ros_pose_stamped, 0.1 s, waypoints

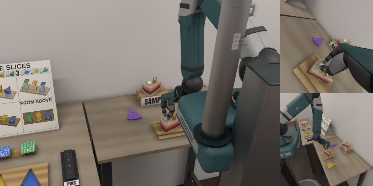R 403 143 77, 0 0 -100, 94 34 1, 0, tips 17 34 123, 17 54 124, 7 44 66. Base. Camera -562 445 785, 84 -16 -51, -17 -98 2
pose: {position: {x: 0.4030, y: 0.1426, z: 0.0772}, orientation: {x: 0.574, y: 0.819, z: 0.003, w: 0.000}}
gripper: {position: 0.0000}
thumb: {thumb_x: 0.0167, thumb_y: 0.0341, thumb_z: 0.1230}
index: {index_x: 0.0167, index_y: 0.0545, index_z: 0.1242}
middle: {middle_x: 0.0066, middle_y: 0.0437, middle_z: 0.0660}
base: {forward: 0.0000, left: 0.0000, turn_left: 0.000}

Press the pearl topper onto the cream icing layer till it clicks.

pose: {position: {x: 0.4031, y: 0.1428, z: 0.0822}, orientation: {x: 0.577, y: 0.817, z: -0.003, w: -0.003}}
thumb: {thumb_x: 0.0151, thumb_y: 0.0353, thumb_z: 0.1228}
index: {index_x: 0.0166, index_y: 0.0530, index_z: 0.1234}
middle: {middle_x: 0.0065, middle_y: 0.0437, middle_z: 0.0663}
